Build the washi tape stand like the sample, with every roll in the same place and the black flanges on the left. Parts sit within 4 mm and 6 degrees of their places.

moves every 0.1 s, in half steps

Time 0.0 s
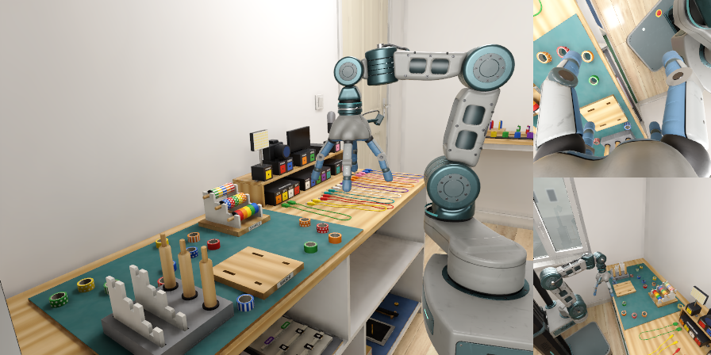C515 R545563480500600500469500405160t500407658i593500658m500593658r407500658e613502458

hold
R500494500
R500480500e500482500
R500464500e500464500
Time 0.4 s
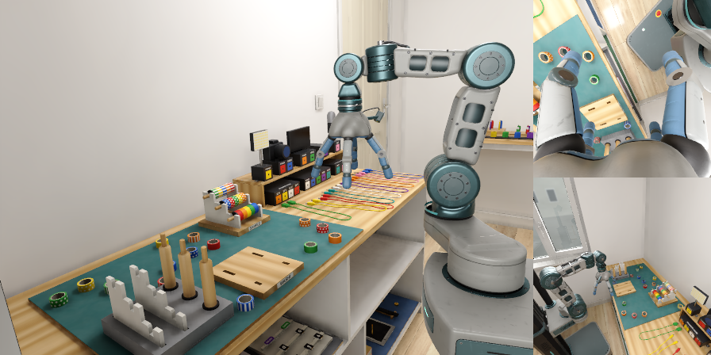C515 R545560480500600500469500405160t500407658i593500658m500593658r407500658e613500458

R500452500e500454500
R500448500e500456500
R500452500e500458500
R500460500e500458500
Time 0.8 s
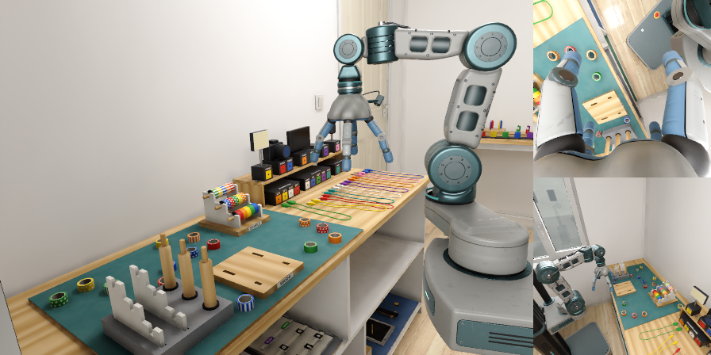C515 R545550480500600500469500405160t500407658i593500658m500593658r407500658e613491458

R500472500e500458500
Re500474500
hold
hold
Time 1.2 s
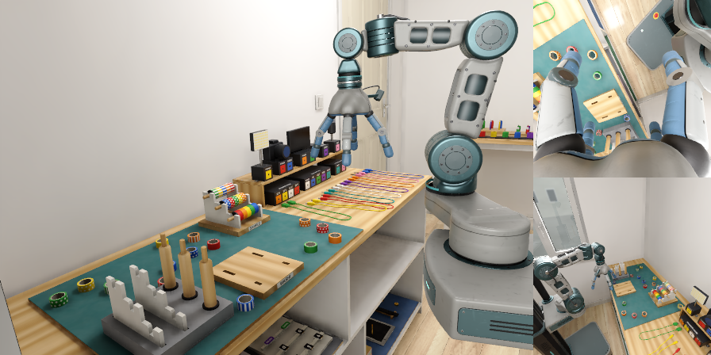C515 R545547480500600500469500405160t500407658i593500658m500593658r407500658e613485458

hold
hold
B501500498
B508500489
B519500474
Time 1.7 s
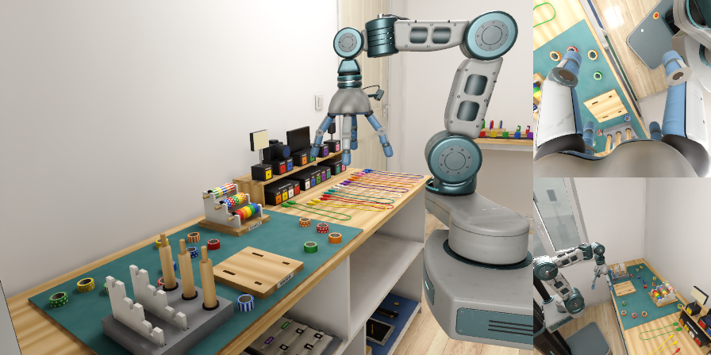C515 R545547481499600500468500405160t500407658i593500658m500593658r407500658e613486458

B531499456
B541498442
R500500503 B546497435
B548497435
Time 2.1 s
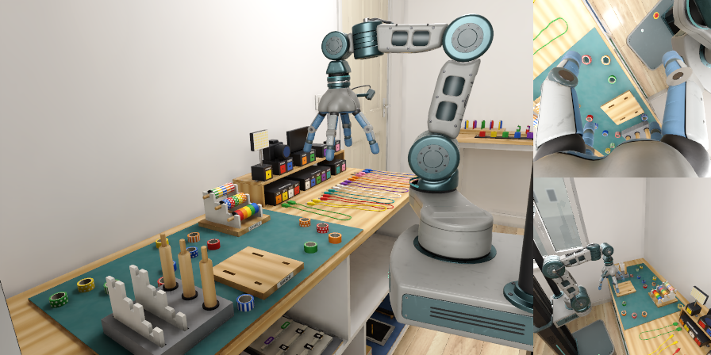C515 R540547498500600500454500411160t500407658i593500658m500593658r407500658e604486464

B546497439
B540498447
B530499459
B519499475
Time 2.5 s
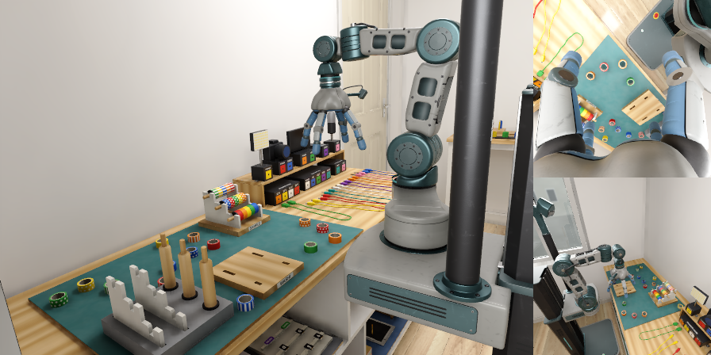C515 R538547516500600500440500420160t500407658i593500658m500593658r407500658e596486472

R502498496
hold
hold
hold
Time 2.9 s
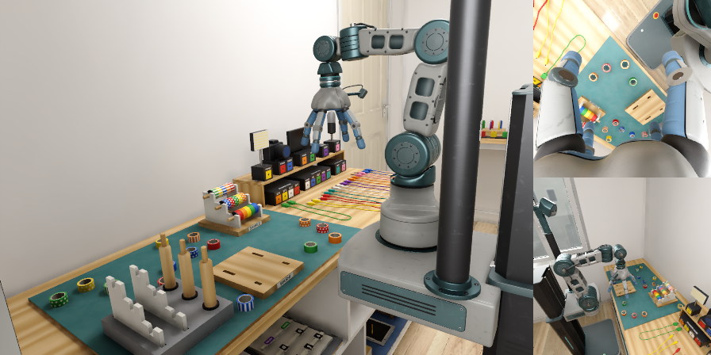C515 R539547517500600500438500421160t500407658i593500658m500593658r407500658e595486473

hold
hold
R485500487500498500500t500502500i498500500m500498500r502500500
R467500474500494500500t500512500i488500500m500488500r512500500
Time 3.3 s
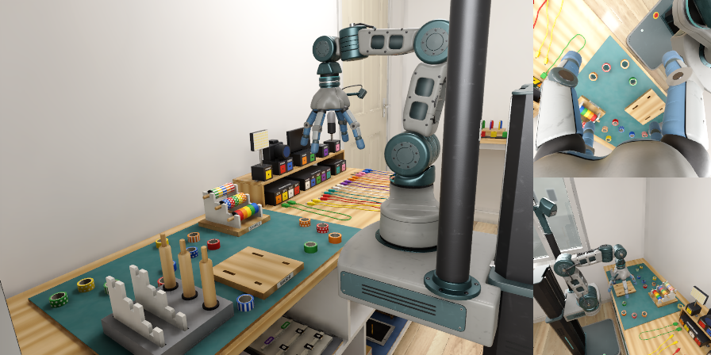C515 R537547517500600500439500421160t500407658i593500658m500593658r407500658e595486473

R444500456500488500500
R426500443500486500500t500511500i489500500m500489500r511500500
R415500434500484500500t500511499i490500499m500490499r510500499
R411500430500482500500t500511500i489500500m500489500r511500500
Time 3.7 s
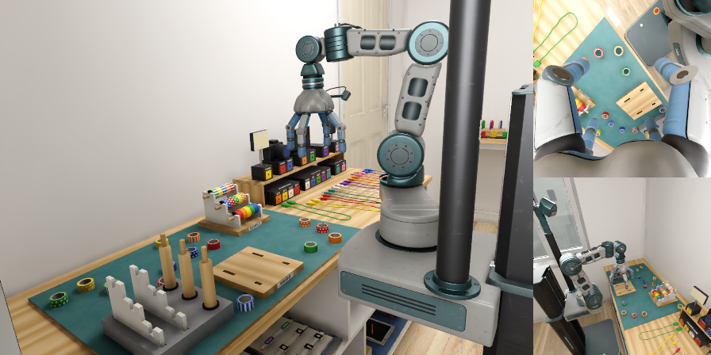C515 R525547507500600500445500416141t500420658i580500658m500580658r420500658e590486478

R410500429500482500500t500511500i489500500m500489500r511500500
R410500429499482501500t500512500i489500500m500489500r511500500
R408500430499482501500t500512500i489500500m500489500r511500500
R411500430499482501500t500511500i489500500m500489500r511500500
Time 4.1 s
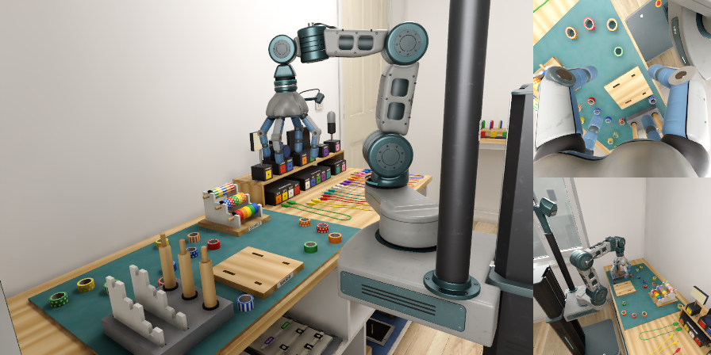C515 R506547492500600500457500410113t500435658i568500658m500568658r432500658e575485483

R411500430500484500500t500512500i489500500m500489500r511500500
R411500430500484500500t500512500i489500500m500489500r511500500
R410500431499482501500t500512500i488500500m500488500r512500500
R410500431499482501500t500512500i488500500m500488500r512500500
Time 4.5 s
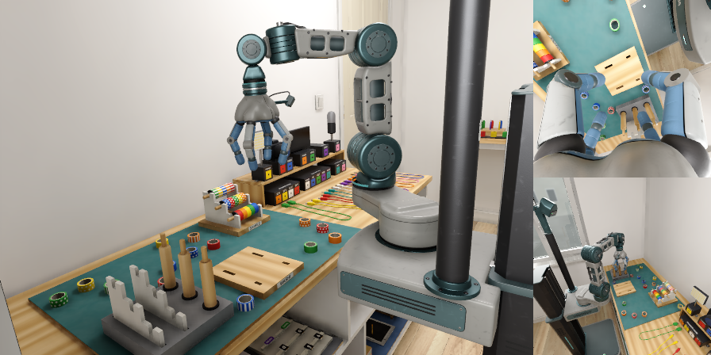C515 R485547475501600500470500405083t500452658i553500658m500553658r447500658e556484482

R411500430500482503500t500512500i488500500m500488500r512500500
R410500429500482503500t500513500i487500500m500487500r513500500
R410500429499482501500t500512500i487500500m500487500r513500500
R411500430500484500500t500506500i487500500m500487500r513500500
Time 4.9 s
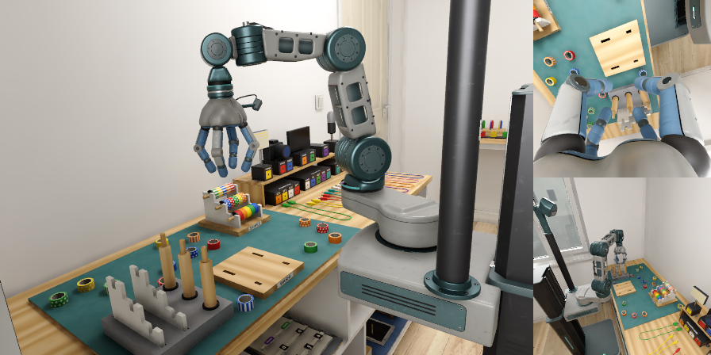C515 R465547460500600500483500401052t500467658i539500658m500539658r461500658e536486476

R411502430501484501500t500504499i495500499m500495499r505500499
R413502429500482503500t500513495i481500493m500481493r519500493
R419508436501484504500t500505498i492500497m500492497r508500497e424516435
R426516443503486506500t500511496i482500493m500482493r518500493e437504425
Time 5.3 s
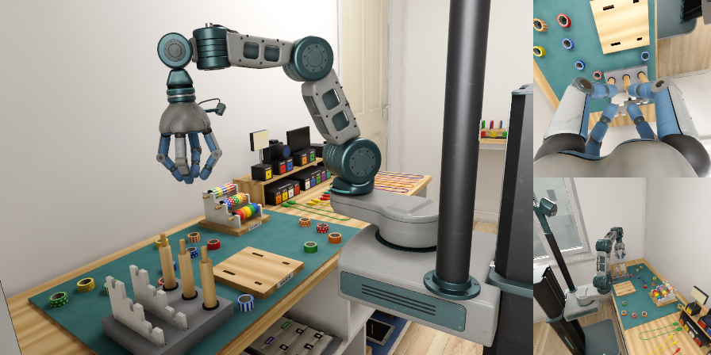C515 R447548446500600500495500400027t500478655i523500654m500523654r477500654e516490464

R431530442505486509500t500493503i506500503m500506503r494500503e445498422
R429546440511486512500
R432562443515486516500t500492503
R440578449517488520500
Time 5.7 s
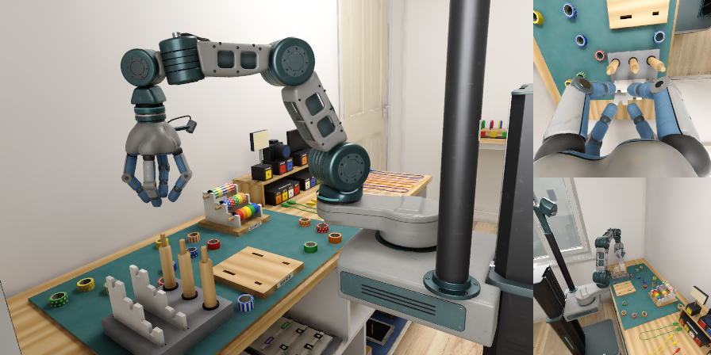C515 R431556433493600506505507400037t500472657i527500657m500527657r473500657e504492448

R450586459519490523500
R460590467519492523500
R471580472518492522500
R482560484512496519500
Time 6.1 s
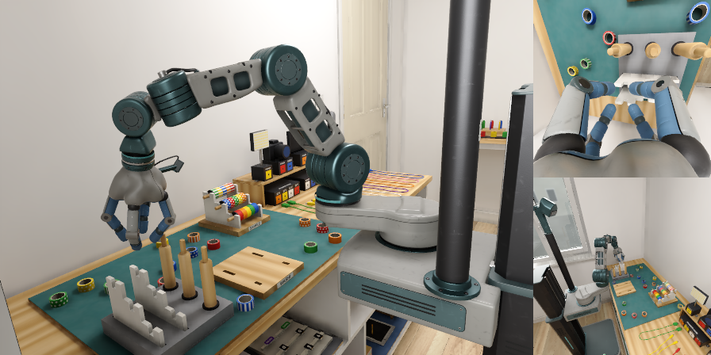C515 R422574425478596518510521403039t500471657i529500657m500529657r471500657e500496439

R490534496507498513500
R496514498
hold
hold
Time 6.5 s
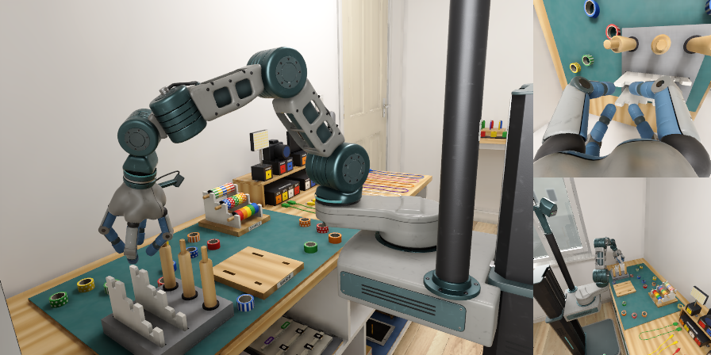C515 R420579425473594521510524403039t500471657i529500657m500529657r471500657e499497438

hold
hold
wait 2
R501514501
R501530501
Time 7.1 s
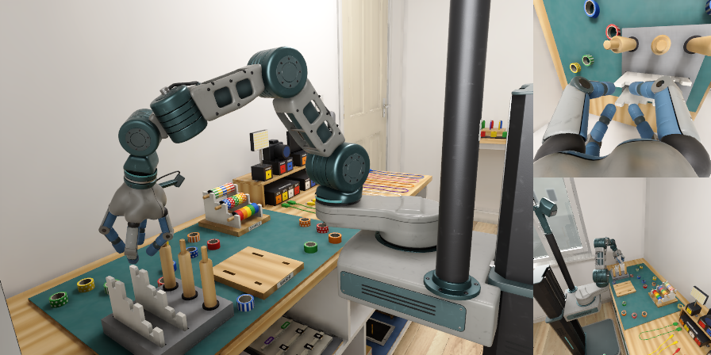C515 R420580425473594521509524403039t500471657i529500657m500529657r471500657e499497438

R501546501
R501556501
R501558501
R500552500
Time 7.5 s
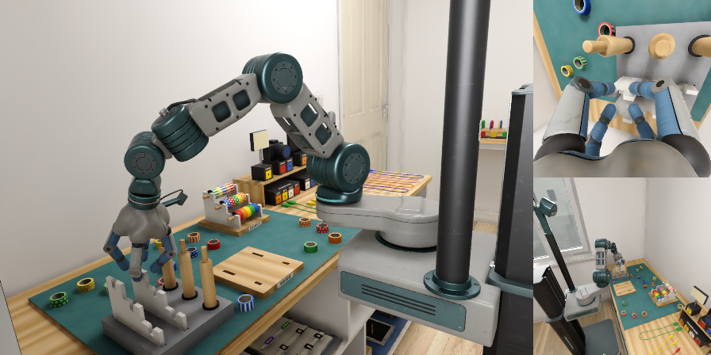C515 R420591425473594521509524403039t500471657i529500657m500529657r471500657e497499437

R500540500
R500530500500500500500
R501516501
hold
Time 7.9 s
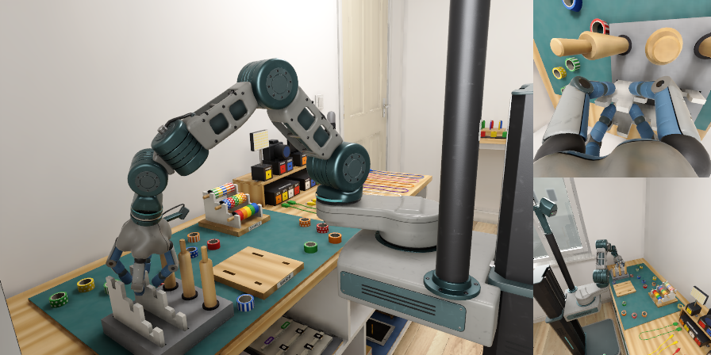C515 R420598425473594521510524403039t500471657i529500657m500529657r471500657e495502436

hold
R500500500
Rt500506500i495500500m500495500r505500500
Rt500512500i489500500m500489500r511500500
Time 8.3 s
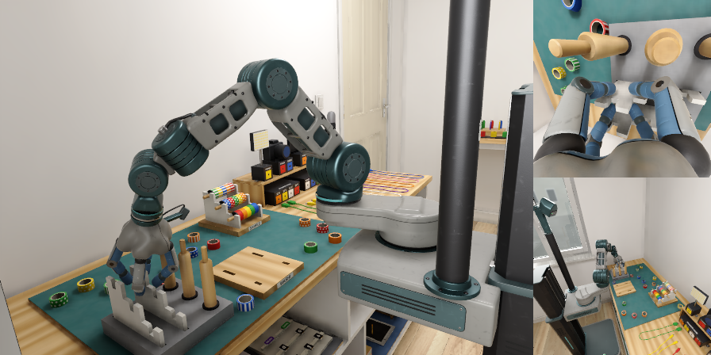C515 R421598425473594521510524403034t500474657i527500657m500527657r473500657e495502436

Rt500512500i489500500m500489500r511500500
Rt500505500i489500500m500489500r511500500
Rt500504500i495500500m500495500r505500500
Rt500502499i500500499m500499499r501500499
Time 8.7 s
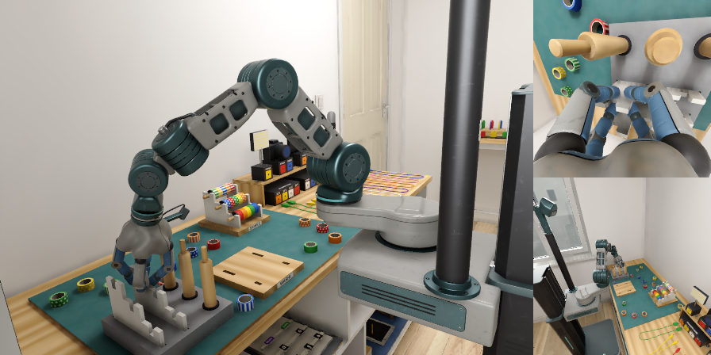C515 R421598425473594521510524403017t500482658i518500658m500518658r482500658e495502436

Rt500508496i492500495m500492495r509500495
Rt500513493i482500490m500482490r518500490
R500496500t500516491i477500487m500477486r523500486
R500484500i479500488m500478487r522500487
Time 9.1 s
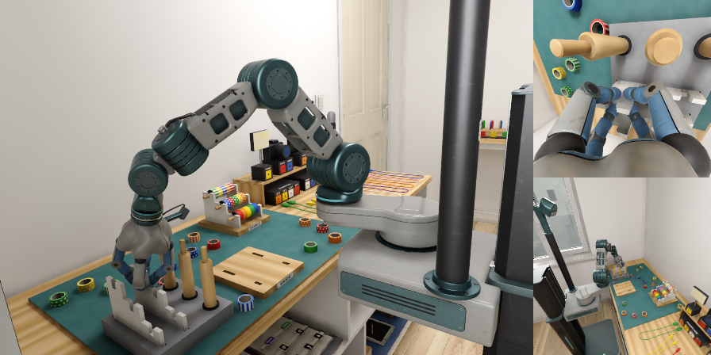C515 R420597425473594521510524403012t500485656i515500656m500516656r484500656e495502436

R500468500
R500456500t500514493i481500489m500479488r521500488
R500448500
R500432500
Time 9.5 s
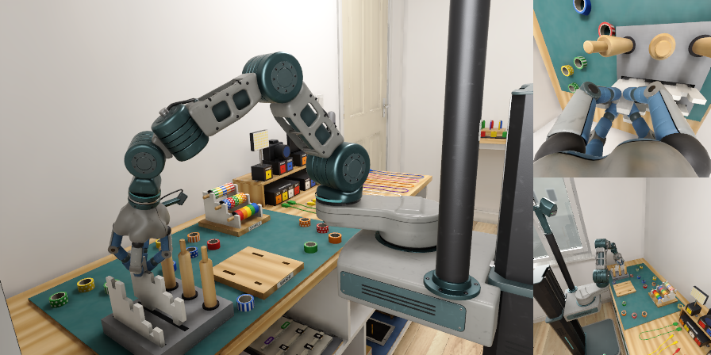C515 R421588425473594521510524403012t500485656i515500656m500516656r484500656e497499437

R500414500
R500398500
R500390500
R499388499
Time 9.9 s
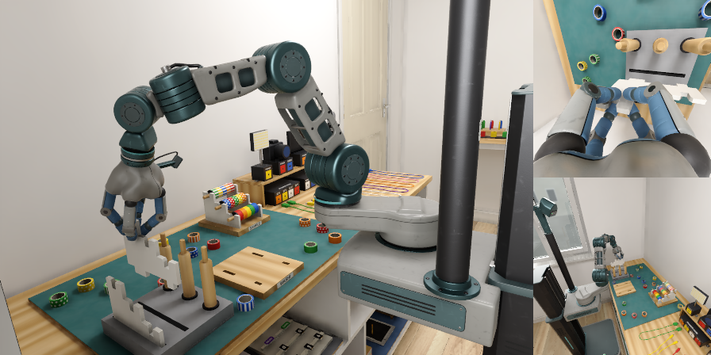C515 R420566425472594520510524403012t500485656i515500656m500516656r484500656e501494437

R500390500
R508402509
R521418522
R541448546
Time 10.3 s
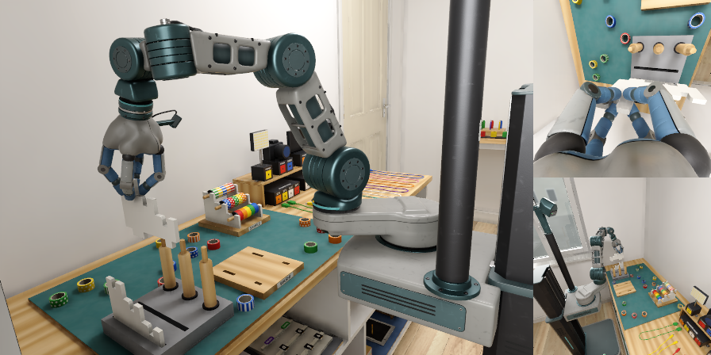C515 R422548427472594520510524403012t500485656i515500656m500516656r484500656e503492432

R558478566
R567504585
R570524585e575480599
R569540578
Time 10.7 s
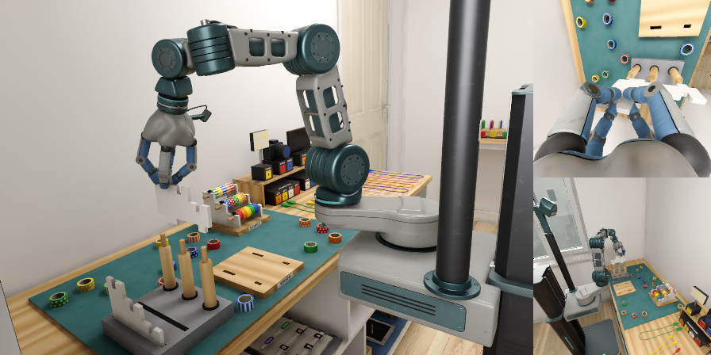C515 R437549445472594521509525404012t500485656i515500656m500516656r484500656e518486448

R566552575
R562558571
R561560569
R562560571
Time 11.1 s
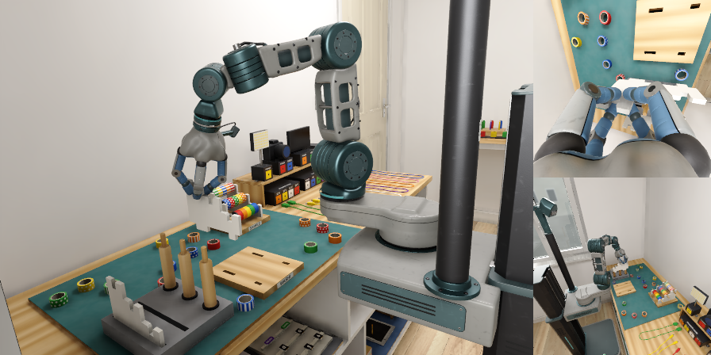C515 R449559458472594521509525404012t500485656i515500656m500516656r484500656e532484464

R562562571
R562562571
R562560571
R561560569
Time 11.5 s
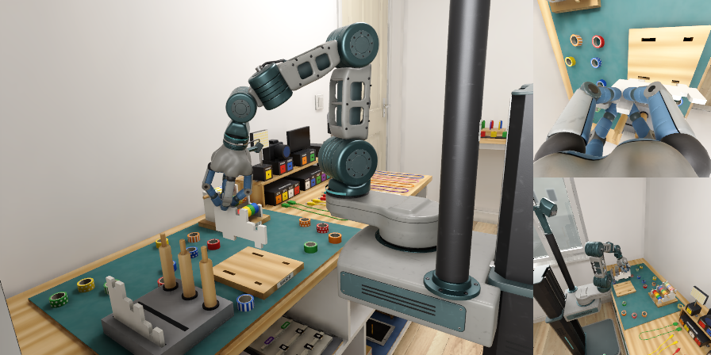C515 R462573473472594521509524403012t500485656i515500656m500516656r484500656e544484472

R561560569
R556558568e529498533
R554552562e522498534
R543540548e515498524
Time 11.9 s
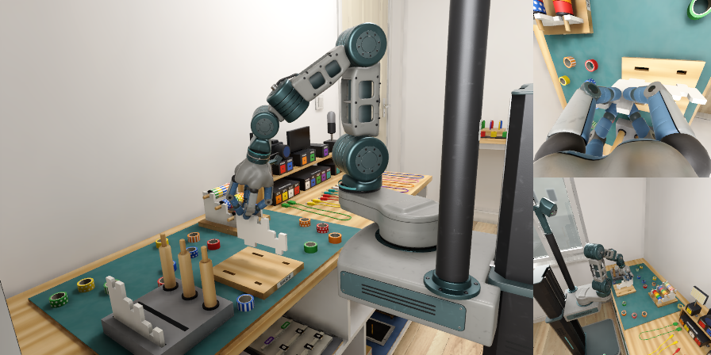C515 R475586488473594521509524403012t500485656i515500656m500516656r484500656e551484479

R526526530e511500514
R512512513
hold
hold
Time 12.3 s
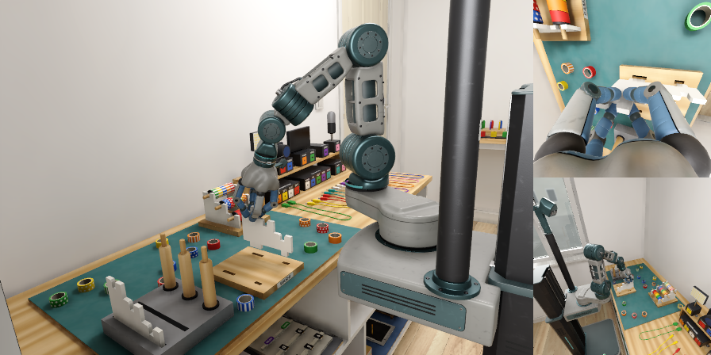C515 R478589491473594521510524403012t500485656i515500656m500516656r484500656e553484480

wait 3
R500500500
hold
hold
R500502500i481499489r521499487
R501506501
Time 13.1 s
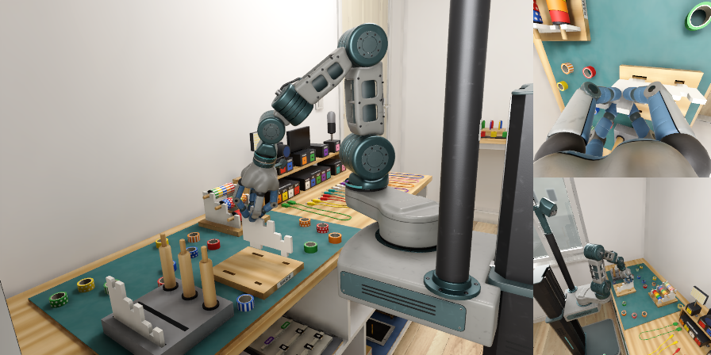C515 R478589491473594521510524403012t500485656i515500656m500516656r484500656e552484480

R501510501499500499500
R499510501
R499510501
R500510500
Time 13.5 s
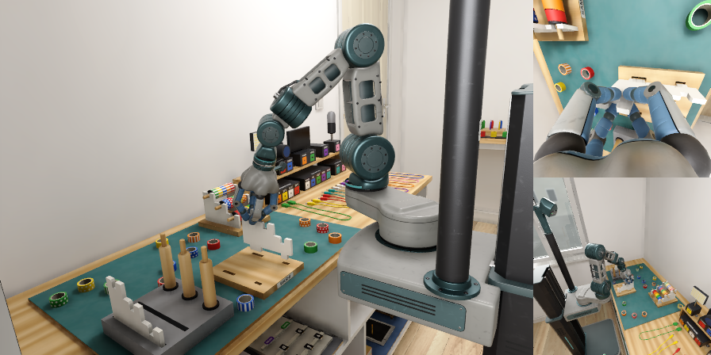C515 R478592491473594520510524403012t500485656i515500656m500516656r484500656e550484480

R503510500
R500510500e493506504
R500510500499502499500i481499489r521499487e491506505
R503510500i481499489r521499487
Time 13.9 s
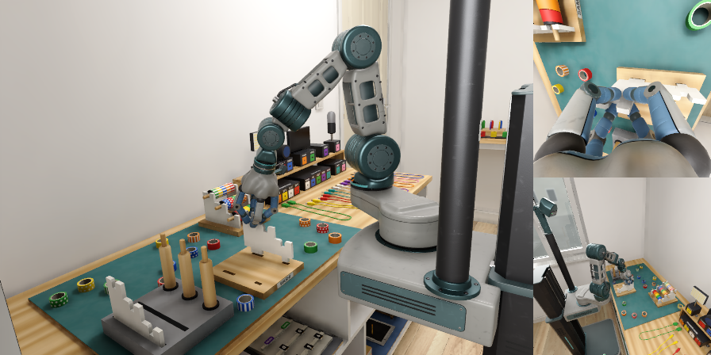C515 R478594491474594520509523403012t500485656i515500656m500516656r484500656e549485481

R499508499500500500500i481499489r521499487
R499510499i481499489r521499487
R500510500i481499489r521499487
R501510501i481499489r521499487
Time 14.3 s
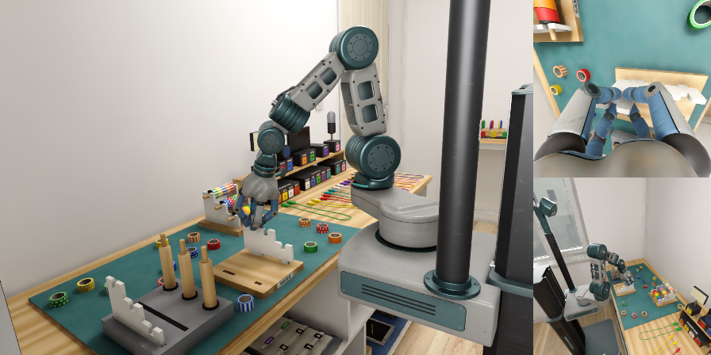C515 R478596491474594520509524403012t500485656i515500656m500516656r484500656e547485480

R500510500i481499489r521499487
R501510501i481499489r521499487
R501510501i481499489r521499487
R501510501i481498489r521499487
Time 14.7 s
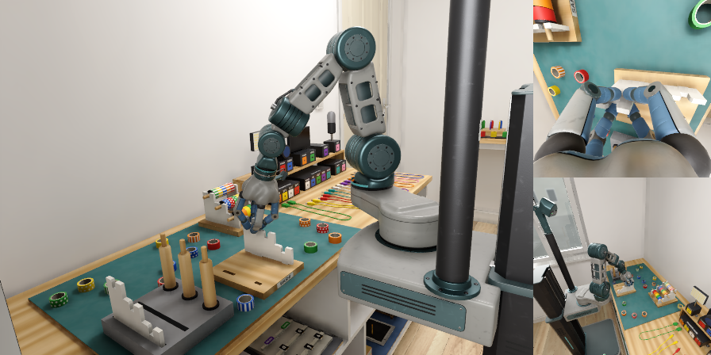C515 R478598492474594520509523403012t500485656i515500656m500516656r484500656e545486480

Ri481498489r521498487
R500502500i481498489r521498487
Ri481498489r521498487
Ri481498489r521498487
Ri481498489r521498487
Rt500507496i490499495m500489494r511499494
Rt500499500i501500500m500501500r501500500
Rt500498500i502500500m500502500r498500500
Rt500496500i504500500m500504500r496500500
Rt500489500i511500500m500511500r489500500
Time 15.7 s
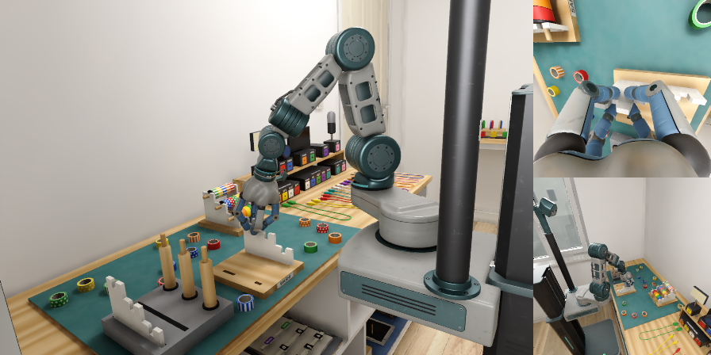C515 R478599492474594520509523403019t500481657i519500656m500520657r481500657e545486480

Rt500487500i513500500m500513500r487500500
Rt500490501i510500501m500509501r491500501
Rt500497501i504500501m500503501r496500501
R500490500r500500501
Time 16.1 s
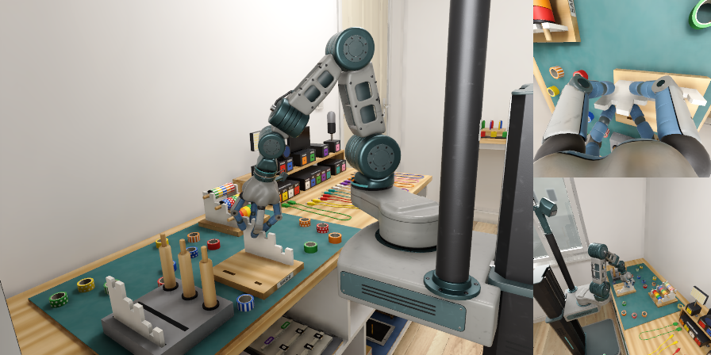C515 R478599492474594520509523403040t500470657i530500657m500530657r470500657e545486480

R500472500
R500448500497500500500
R499422499493502501500
R487418495487504504500
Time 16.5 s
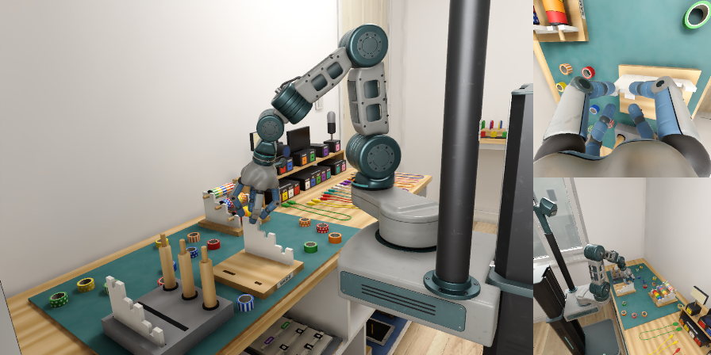C515 R478586491473595517508520402039t500471658i529500657m500529658r471500658e553484482

R466436491486504505500
R438462482483504505500
R413486473483504505500
R399502467481504507500e419514502
